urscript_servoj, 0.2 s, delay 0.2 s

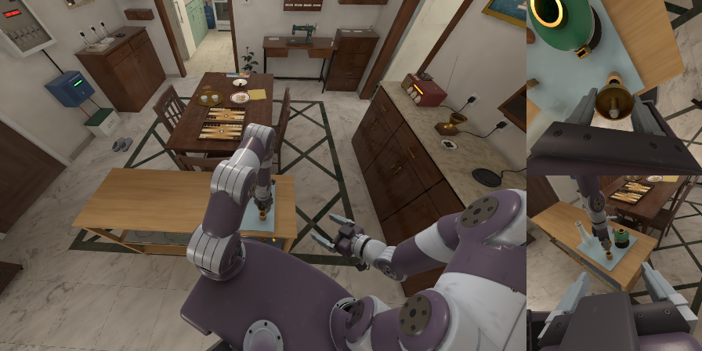R joints 14 4 50 129 -77 -56 -7, 309 -63 386, 34 75 -56, 92 -38 3, 94. L joints 6 55 24 102 1 -1 154, 386 221 154, 1 0 -100, -33 -94 0, 59. Torso joints 940. Base. Camera 9 33 1007, 53 26 -81, 44 -90 0
servoj([0.2430, 0.0743, 0.8784, 2.2570, -1.3496, -0.9861, -0.1237]) # right
rq_move(0) # right
servoj([0.0974, 0.9681, 0.4124, 1.7762, 0.0186, -0.0248, 2.6887]) # left
rq_move(96) # left
set_torso([0.940])
set_base([0.000, 0.000, 0.0000])

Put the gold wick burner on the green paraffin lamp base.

servoj([0.2411, 0.0875, 0.8419, 2.2815, -1.3463, -0.9858, -0.1253]) # right
servoj([0.0908, 0.9264, 0.3205, 1.5987, 0.0063, 0.2940, 2.8248]) # left
rq_move(123) # left
set_torso([0.937])
set_base([0.000, 0.000, -0.0002])
